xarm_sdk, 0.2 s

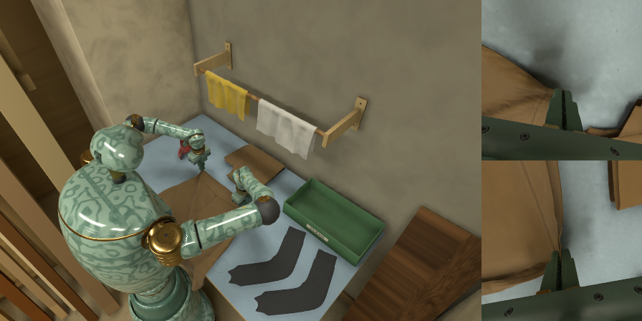R 476 -131 62, 0 0 -100, 100 -1 0, 4. L 499 209 63, 0 -2 -100, 100 0 0, 3. Base. Camera -80 -705 1158, 49 52 -70, 71 -70 -2
right.set_servo_cartesian([476.1, -131.1, 61.7, -179.9, 0.3, 89.5])
right.set_gripper_position(28)
left.set_servo_cartesian([498.7, 209.4, 62.8, 179.9, 1.0, 89.8])
left.set_gripper_position(20)
base.move(0.0, 0.0, 0.0)

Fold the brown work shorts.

right.set_servo_cartesian([488.1, -132.1, 40.1, -180.2, 0.3, 89.5])
right.set_gripper_position(43)
left.set_servo_cartesian([514.7, 209.9, 40.6, 179.6, 0.2, 89.9])
left.set_gripper_position(41)
